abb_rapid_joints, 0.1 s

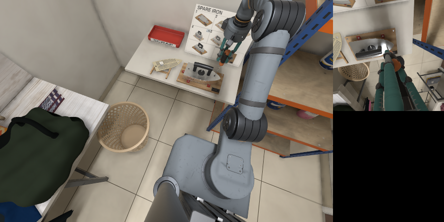R joints -2 -11 41 71 -23 81 -43, 649 105 224, 0 0 -100, 55 -84 0, 38. Torso joints 849. Base. Camera -5 190 810, 37 15 -92, 36 -93 0
MoveAbsJ [-2.4,-10.7,40.6,70.9,-23.4,80.9,-43.1], vmax, fine, tool0;
g_MoveTo 38.1;
Set_torso [849.5];
Set_base [0.0,0.0,0.0];

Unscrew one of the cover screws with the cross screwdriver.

MoveAbsJ [0.7,-14.6,41.4,69.9,-23.3,81.9,-72.8], vmax, fine, tool0;
g_MoveTo 24.1;
Set_base [-0.1,0.0,0.0];
